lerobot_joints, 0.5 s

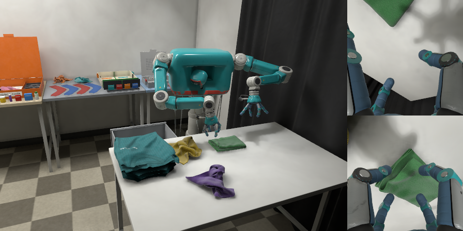R joints 51 15 -63 91 58 -84 -26, 372 17 892, -5 21 -98, -18 96 22, 60, tips 0 -37 123, 37 0 123, 0 37 123, -37 0 123. L joints 39 73 -53 141 53 -83 82, 353 291 998, 34 1 -94, -93 -12 -34, 60, tips 0 37 123, 95 0 110, 0 -37 123, -95 0 110. Torso joints 556. Base. Camera 1773 -472 1615, -91 15 -39, 15 99 3
{"right_j1.pos": 50.6, "right_j2.pos": 15.5, "right_j3.pos": -62.8, "right_j4.pos": 90.9, "right_j5.pos": 57.5, "right_j6.pos": -84.4, "right_j7.pos": -25.6, "right_grip.pos": 48, "right_thumb_x.pos": 0.0, "right_thumb_y.pos": -36.8, "right_thumb_z.pos": 123.4, "right_index_x.pos": 36.7, "right_index_y.pos": 0.0, "right_index_z.pos": 123.1, "right_middle_x.pos": 0.0, "right_middle_y.pos": 36.6, "right_middle_z.pos": 122.9, "right_ring_x.pos": -36.6, "right_ring_y.pos": 0.0, "right_ring_z.pos": 123.3, "left_j1.pos": 39.3, "left_j2.pos": 73.0, "left_j3.pos": -52.9, "left_j4.pos": 140.6, "left_j5.pos": 52.6, "left_j6.pos": -83.3, "left_j7.pos": 81.6, "left_grip.pos": 48, "left_thumb_x.pos": 0.0, "left_thumb_y.pos": 36.9, "left_thumb_z.pos": 123.0, "left_index_x.pos": 95.0, "left_index_y.pos": 0.0, "left_index_z.pos": 109.7, "left_middle_x.pos": 0.0, "left_middle_y.pos": -36.6, "left_middle_z.pos": 123.4, "left_ring_x.pos": -95.0, "left_ring_y.pos": 0.0, "left_ring_z.pos": 109.7, "t1.pos": 556.0, "forward.pos": 0.0, "left.pos": 0.0, "turn_left.pos": 0.0}

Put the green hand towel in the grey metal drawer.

{"right_j1.pos": 52.6, "right_j2.pos": 10.3, "right_j3.pos": -63.1, "right_j4.pos": 81.9, "right_j5.pos": 57.9, "right_j6.pos": -81.1, "right_j7.pos": -30.4, "right_grip.pos": 48, "right_thumb_x.pos": 0.0, "right_thumb_y.pos": -36.8, "right_thumb_z.pos": 123.4, "right_index_x.pos": 36.8, "right_index_y.pos": 0.0, "right_index_z.pos": 123.0, "right_middle_x.pos": 0.0, "right_middle_y.pos": 36.7, "right_middle_z.pos": 122.9, "right_ring_x.pos": -36.7, "right_ring_y.pos": 0.0, "right_ring_z.pos": 123.2, "left_j1.pos": 39.3, "left_j2.pos": 73.0, "left_j3.pos": -52.9, "left_j4.pos": 140.6, "left_j5.pos": 52.6, "left_j6.pos": -83.3, "left_j7.pos": 81.6, "left_grip.pos": 48, "left_thumb_x.pos": 0.0, "left_thumb_y.pos": 37.0, "left_thumb_z.pos": 122.9, "left_index_x.pos": 96.6, "left_index_y.pos": 0.0, "left_index_z.pos": 108.1, "left_middle_x.pos": 0.0, "left_middle_y.pos": -36.7, "left_middle_z.pos": 123.3, "left_ring_x.pos": -96.6, "left_ring_y.pos": 0.0, "left_ring_z.pos": 108.8, "t1.pos": 556.1, "forward.pos": -0.1, "left.pos": 0.0, "turn_left.pos": 0.0}
